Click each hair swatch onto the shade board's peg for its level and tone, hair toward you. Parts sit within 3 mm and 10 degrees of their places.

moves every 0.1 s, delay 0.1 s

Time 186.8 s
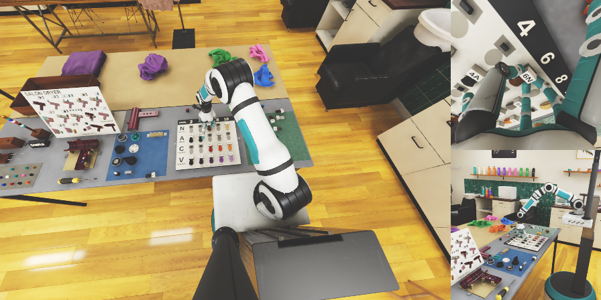C564 R471712403500600500600500506022t500483648i611464630m511519646r490516646l388464630e505574343

Rt500521488
hold
Rm492483490
hold
hold
Rt500493498m506508500r495507499
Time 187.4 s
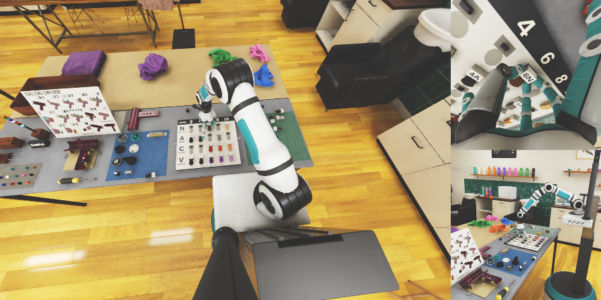C564 R471712403500600500600500506022t500483649i611464630m511518646r491516645l389464630e505574343

Rt500488498m505508499
Rt500488497m505508499r495507499
Rt500487496m504506500r493509500
Rt500489500m501500501r496504502
Rt500495501m500498501r498501502
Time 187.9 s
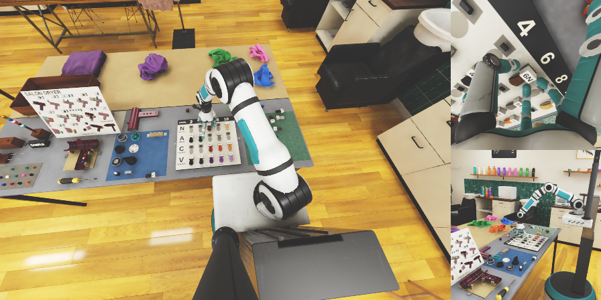C564 R471712403500600500600500506045t500468645i611464630m517526645r484524644l389464630e505574343

Rt500500502r500498502
hold
hold
Rt500501500
Rt500501500
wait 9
Rt500513503m495492501r505492501
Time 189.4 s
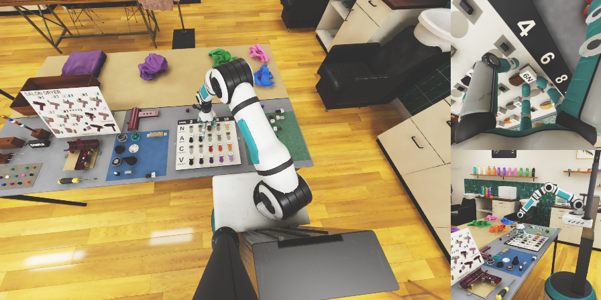C564 R471712403500600500600500506044t500467647i611464630m516524646r483523646l388464630e505574343

Rt500518499m493488497r508489497
Rt500521496m492488496r508488496
Rt500526489m491486493r510487493
Rt500526487m490485491r509486492
Rt500526487r509485491
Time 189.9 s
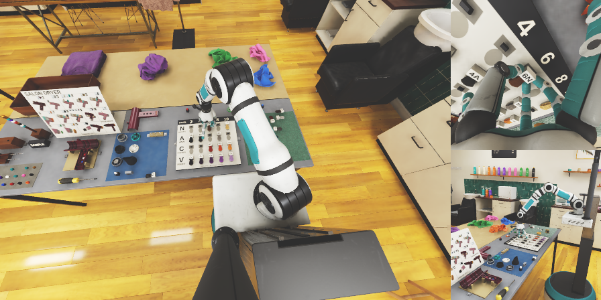C564 R471712403500600500600500506023t500483648i611464630m511518646r490517646l389464630e505574343

Rt500527485m491483490r508484491
hold
hold
Rm492482490
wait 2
Rt500497497m506508500r495507499
Rt500488498m505507499
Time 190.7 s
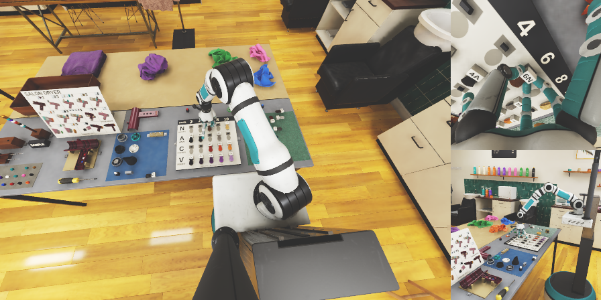C564 R471712403500600500600500506022t500484649i611464630m511519647r490517646l389464630e505574343

Rt500488498m505507499r494507499
Rt500488497m505506500r493508500
Rt500487500m502500501r497502501
Rt500492501m501497501r499499502
Rt500497502
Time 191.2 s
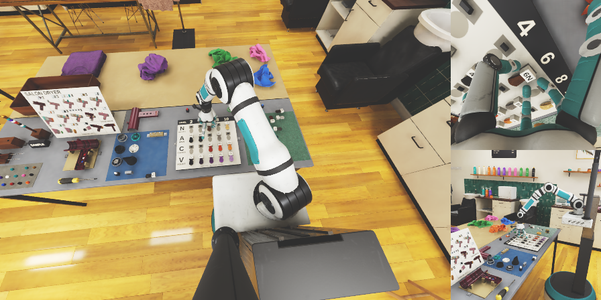C564 R471712403500600500600500506047t500470645i611464630m517527646r483527645l388464630e505574343

Rr501497501
Rt500502500
hold
Rm500499500
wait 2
R501499499501501500500
R501499499501503500500
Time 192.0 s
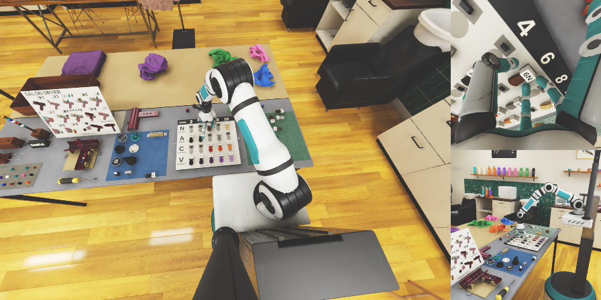C564 R471712403500600500600500506044t500467647i611464630m517523647r484523647l388464630e505574343

R500499499500503500500
R500499499500502500500
R501499499
hold
hold
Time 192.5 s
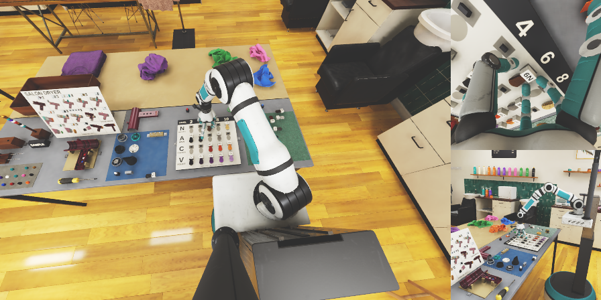C564 R471712403500600500600500502044t500467647i611464630m517523647r484523647l388464630e505574342

hold
Rt500511500m494492500r506492500
Rt500515502m493491500r507490499
Rt500519498m491488495r509487495
Rt500523493m489485491r510485492
Rt500526487m489485490r511484489
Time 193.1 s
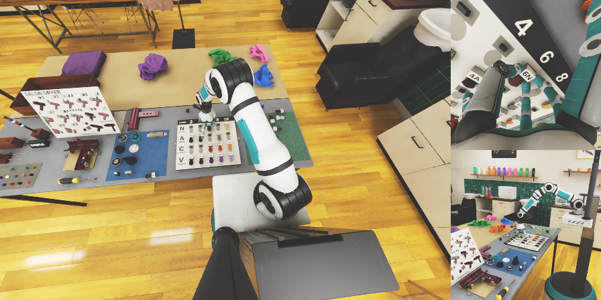C564 R471712403500600500600500502025t500480648i611464630m513518648r489516647l388464630e505574343

Rt500526487r510484489
Rt500527485
hold
hold
R502499500498500503500m491483490r509482488
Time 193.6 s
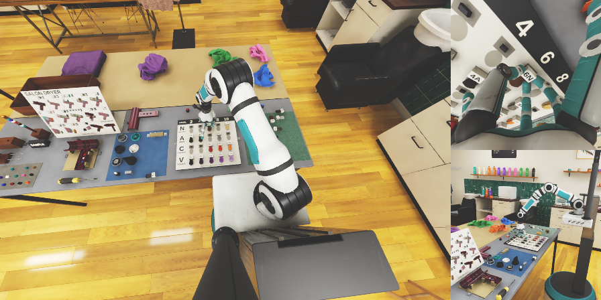C564 R471712403500600500600500502022t500484648i611464630m512519647r490516646l389464630e505574343

R503499500497499505500
R503503500
R502508499
R501512499
R501516499
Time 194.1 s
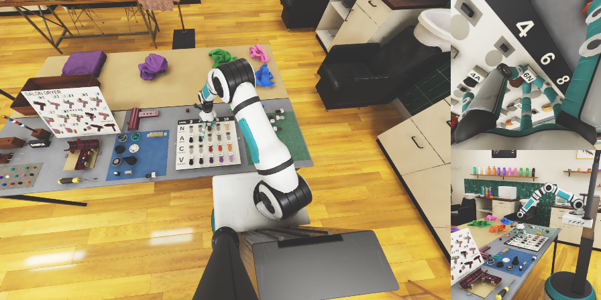C564 R471713404496600498600504503022t500484648i611464630m512519647r490517646l388464630e506575344

R502516499
R502513499
R502507499
R502501499
R502498499
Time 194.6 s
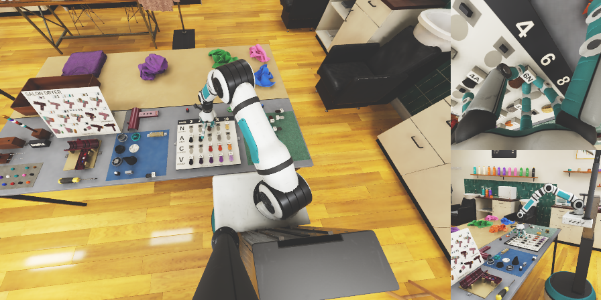C564 R471713404496600498600504503022t500484648i611464630m511519646r490516645l388464630e506575345

R502496499
R502496499
hold
hold
Rt500497497m506508500r495507499
Rt500488498m505508499
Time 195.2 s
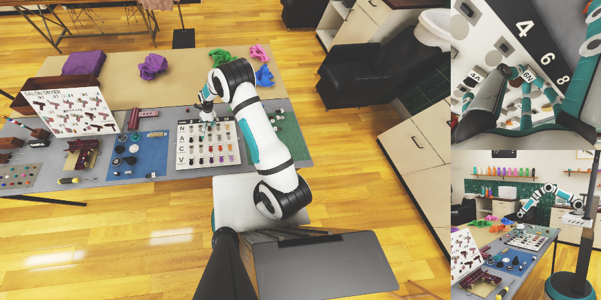C564 R471713403496600498600504503023t500484649i611464630m512519647r490516645l389464630e507574343

Rt500488498r495507499
Rt500488497m503505500r494509500
Rt500489500m501500501r497504502
Rt500495501m500497501r498501502
Rt500500502r500498502
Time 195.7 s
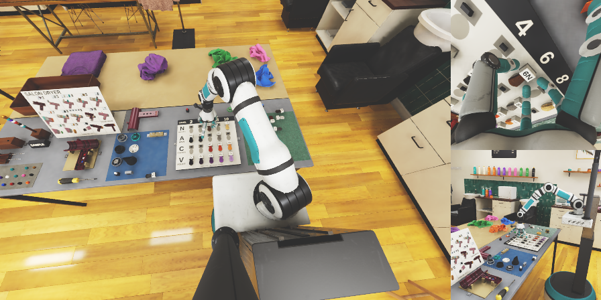C564 R471712403496600498600504503048t500467645i611464630m517526646r483526645l389464630e507574344

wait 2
Rt500501500
Rr500499500
hold
R501498499
R501493499
R502487499
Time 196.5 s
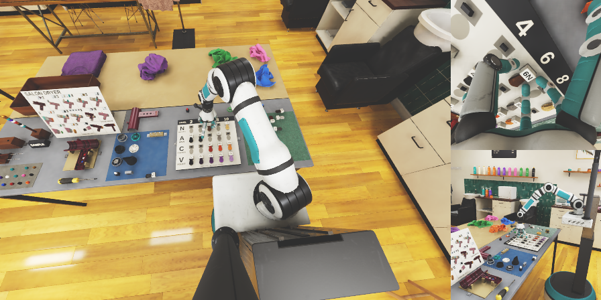C564 R471712403496600498600504503043t500469647i611464630m516523647r483523646l388464630e507574343

R506480499500498501500
R513477498500495500500
R528479498500490500500
R543485498500484500500
R554492497500479499500
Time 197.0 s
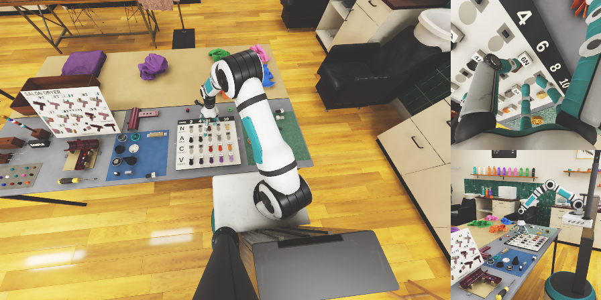C564 R478703403496600497599504511043t500469647i611464630m516523647r483523646l389464630e511566341

R560497497501477499500
R562499496501477499500
R562499496501476499500
R562499496500476499500
R562499497500476499500
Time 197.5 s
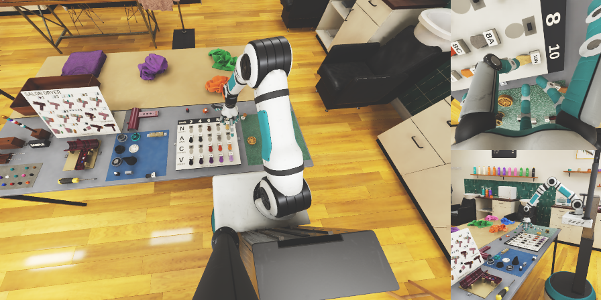C564 R509701402498600497586503551043t500469647i611464630m516523647r483523646l389464630e526559341

R562499497501476499500
R562499496501476500500
R562499496501476500500
R562500496501476499500
R562499497501476499500
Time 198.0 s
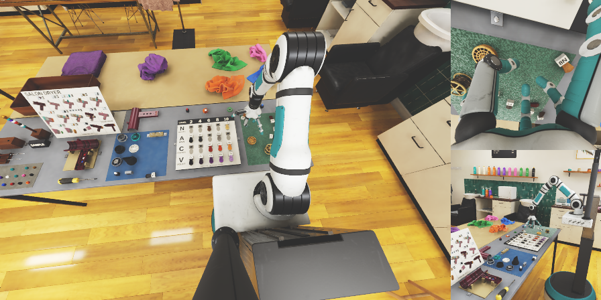C564 R539701400499600498559502581043t500469647i611464630m516523647r483523646l388464630e543556341

R561499497501476499500
R561500497501476499500
R560501496501476500500
R552502496501480500500
R541504497501484499500
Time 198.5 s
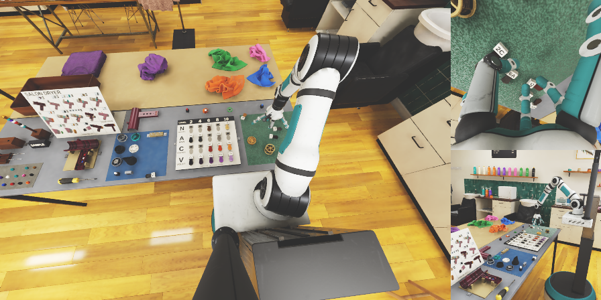C564 R575701399499600500514500599043t500469647i611464630m516523647r483523646l389464630e560557340

R526505499500489499500
R514506499500494499500
R506503499
hold
R499499499500500500500
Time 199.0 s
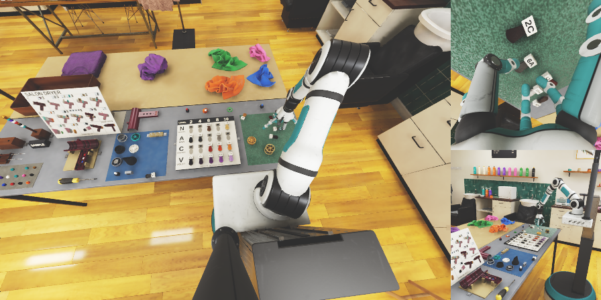C564 R588704399500600500496500600043t500469647i611464630m516523647r483523646l389464630e567560340

hold
hold
R500499499
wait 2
R497507500
R495516500
R495520500500499500500
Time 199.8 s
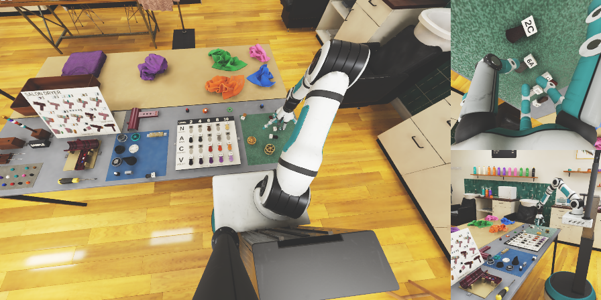C564 R588705399500600500496500600043t500469647i611464630m516523647r483523646l389464630e567561341

R497518500
R499515499
R500510499
R500506499
hold
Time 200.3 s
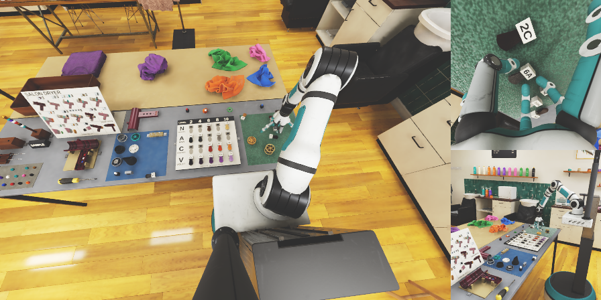C564 R586715399500600500495500600043t500469647i611464630m516523647r483523646l389464630e568567345

R500501499
hold
hold
hold
Rt500513503m495492501r506493501
Rt500519497m492488496r508489496
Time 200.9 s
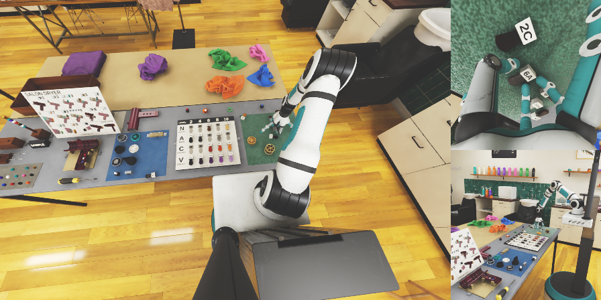C564 R586716399500600500495500600043t500469647i611464630m516523647r483523646l389464630e568568345

Rt500522495m491487495r509488495
Rt500527487m490485492r510486493
Rt500527487m490484490r509487493
Rt500525487m490483489r509486492
Rt500523487m490481488r508484491
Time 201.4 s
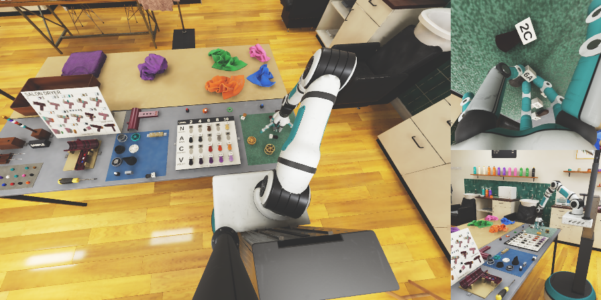C564 R586715399500600500495500600023t500484648i611464630m512520647r490517646l389464630e568568345

hold
hold
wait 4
R499494499
R499487499
R497479499500501500500
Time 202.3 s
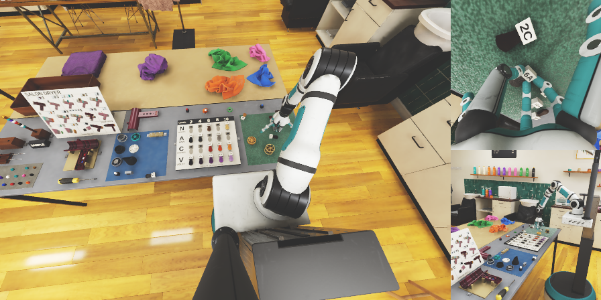C564 R586715399500600500495500600022t500484648i611464630m511520647r490517646l389464630e568567345

R492473498500503500500
R478473496500509500500
R463478494500515500500
R450486493500520500500
R442493492500523500500
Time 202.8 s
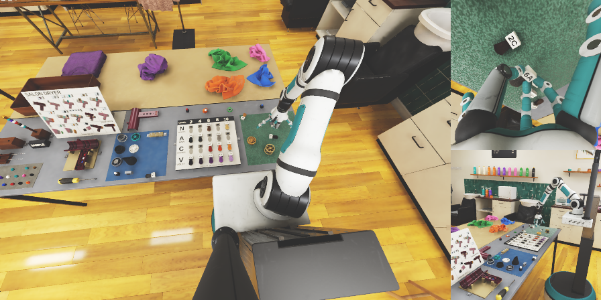C564 R577703398500600500508500600022t500484648i611464630m511520647r490517646l389464630e561557340

R439497492500524500500
R439499492500525500500
R440499491500525501500
R440499491500525501500
R441499491499525501500
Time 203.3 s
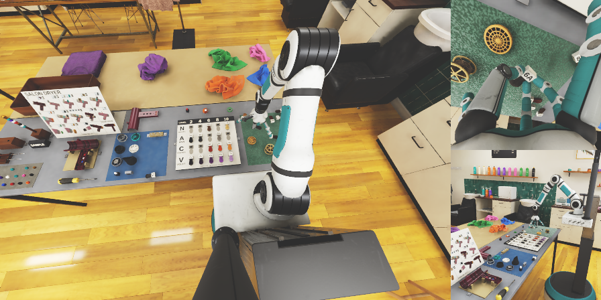C564 R545701394501600500551499586022t500484648i611464630m511520647r490517646l389464630e544552338

R441500491499525501500
R440499492500525501500
R440499492500524501500
R441499492500524501500
R441500491500525500500
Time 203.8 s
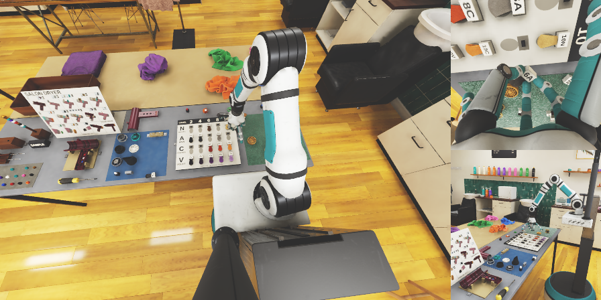C564 R512701389501600499584500555022t500484648i611464630m511520647r490517646l389464630e526553336

R441499491500525501500
R442499492500524501500
R451500493500521501500
R461501494500517501500
R474501496500511501500
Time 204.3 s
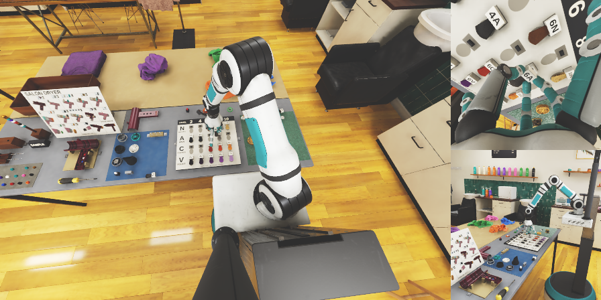C564 R481701385501600499599499514022t500484648i611464630m511520647r490517646l389464630e511556333

R485502497500507501500
R494501498
hold
hold
hold
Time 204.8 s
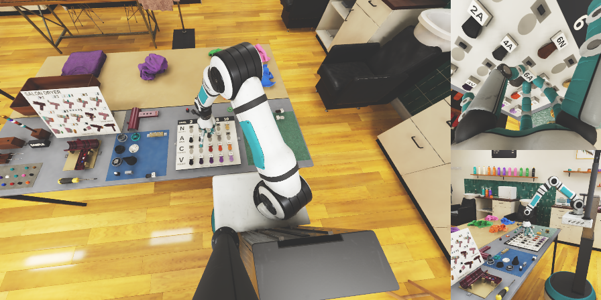C564 R473702384500600499600500501022t500484648i611464630m511520647r490517646l389464630e506558332

hold
hold
hold
R502498500
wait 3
R501507499499500500500
R501514499
